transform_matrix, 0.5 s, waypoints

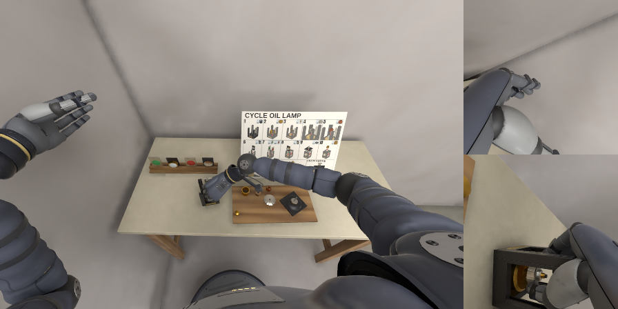R 471 -3 48, 45 41 -79, -69 73 -2, 12, tips 14 27 124, 15 64 126, 6 44 66, -10 43 58, -22 41 52. L 509 209 496, 62 -79 2, -74 -57 37, 96, tips 15 12 123, 21 -106 124, 4 -106 125, -13 -107 122, -28 -104 102. Camera 125 -17 708, 61 -14 -78, -22 -97 0
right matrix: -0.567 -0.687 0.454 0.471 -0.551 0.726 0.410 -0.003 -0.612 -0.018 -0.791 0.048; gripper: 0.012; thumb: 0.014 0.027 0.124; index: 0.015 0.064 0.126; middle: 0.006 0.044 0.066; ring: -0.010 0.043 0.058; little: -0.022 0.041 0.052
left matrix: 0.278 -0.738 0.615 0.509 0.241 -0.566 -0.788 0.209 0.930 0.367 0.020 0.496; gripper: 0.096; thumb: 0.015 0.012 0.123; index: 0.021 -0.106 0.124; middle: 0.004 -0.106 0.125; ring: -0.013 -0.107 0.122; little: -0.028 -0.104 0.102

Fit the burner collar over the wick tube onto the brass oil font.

right matrix: -0.566 -0.687 0.455 0.470 -0.550 0.726 0.412 -0.004 -0.614 -0.017 -0.789 0.048; gripper: 0.021; thumb: 0.014 0.021 0.124; index: 0.015 0.072 0.125; middle: 0.006 0.044 0.069; ring: -0.010 0.042 0.061; little: -0.022 0.041 0.055
